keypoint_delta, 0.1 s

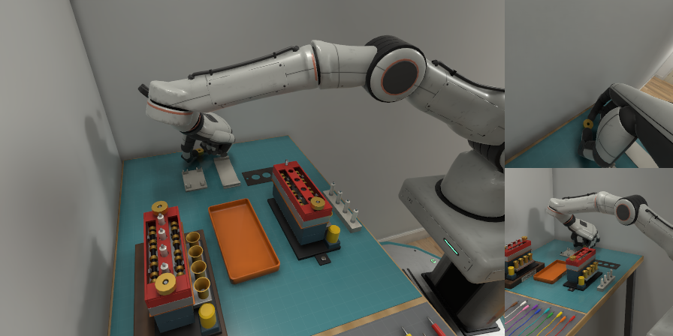R -145 458 689, -26 94 23, 67 0 74, 7, tips 25 45 154, 25 86 156, 9 62 92, -14 59 82, -30 58 74. Base. Camera 462, 1 59 81, 100 -1 0

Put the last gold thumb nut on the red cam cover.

R510472493503500501491500492t501507498i501494497m500501497r499502497l500501498 B500500500
